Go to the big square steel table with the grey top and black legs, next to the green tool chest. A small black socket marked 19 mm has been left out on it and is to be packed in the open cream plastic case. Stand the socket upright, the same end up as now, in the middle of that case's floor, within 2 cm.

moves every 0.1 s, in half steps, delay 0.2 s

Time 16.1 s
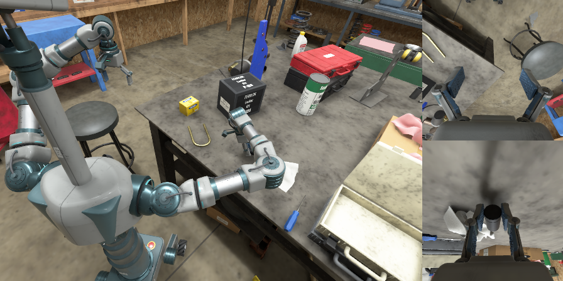C546 R561699429537592490527500596031e559642358 L413629452499600499401499516096e349610420

R469510537 L498496496
R478516524500504500500
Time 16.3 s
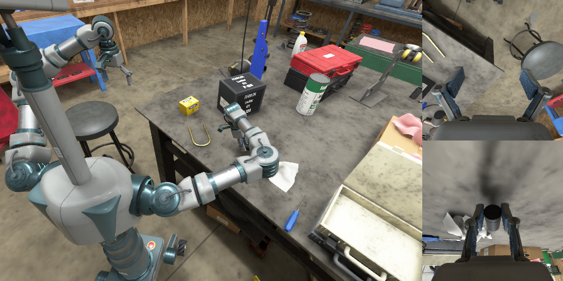C546 R557699435537592489530500596031e556641365 L413629452499600499401500516096e349610420

R487518515
R492510506
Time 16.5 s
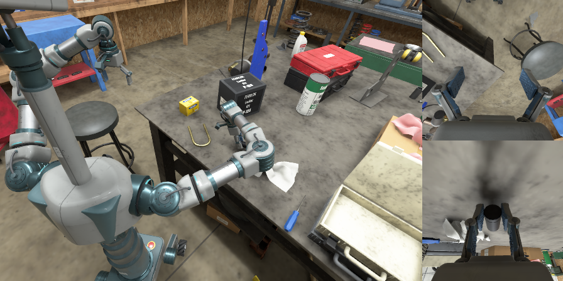C546 R554700438537592488531500595031e555641367 L413629452499600499401500516096e349610419

R496500500502500499500
hold
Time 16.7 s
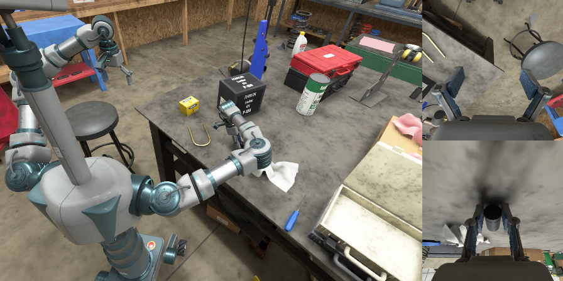C546 R553703441537592487532500595031e554641370 L413629452499600499401500516096e349610419

hold
R499498498500500500527
